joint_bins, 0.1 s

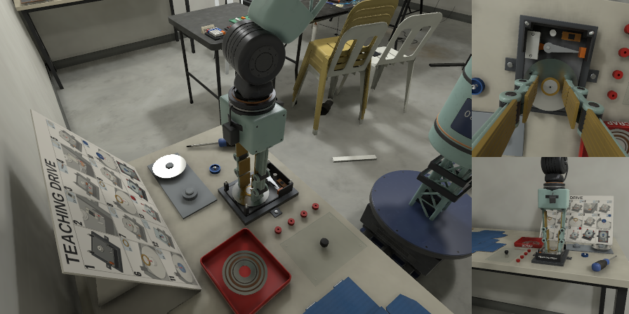R joints 12 55 85 0 40 -12, 905 -180 830, 0 0 -100, 0 100 0, 44. Torso joints 130. Base. Camera 1180 197 1360, -39 -62 -68, -84 55 -3

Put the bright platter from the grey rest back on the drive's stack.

129 126 126 128 132 127 121 128 128 128 128
